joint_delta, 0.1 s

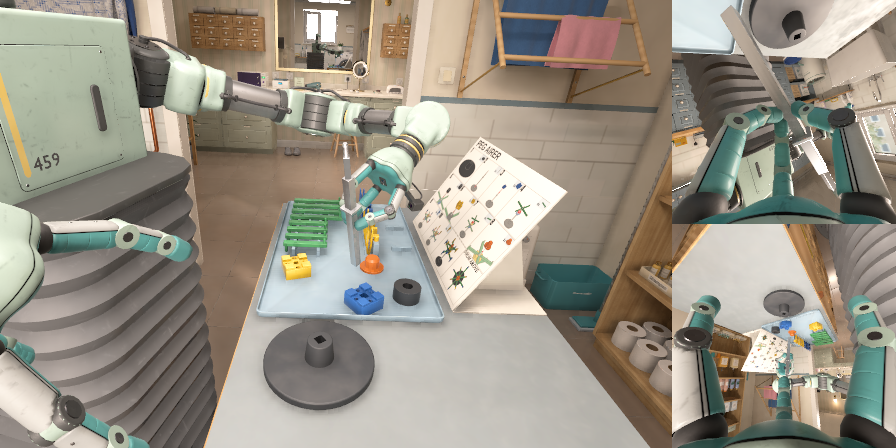R joints 78 81 -65 136 -94 79 80, 350 -233 268, 18 55 -82, -70 65 29, 142, tips 0 -82 147, 71 41 146, -71 41 146. L joints 69 46 -66 81 -88 114 -25, 453 176 208, -43 -70 -57, 89 -45 -12, 7, tips 0 17 146, 5 -7 144, -5 -6 144. Torso joints 427. Base. Camera 552 -399 471, -19 88 -43, 97 24 5

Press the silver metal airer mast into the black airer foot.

R500500500500500499501500t500499500i500499500m500500500 L440411532469570465457512t500473484i477519478m524517478 B500500500
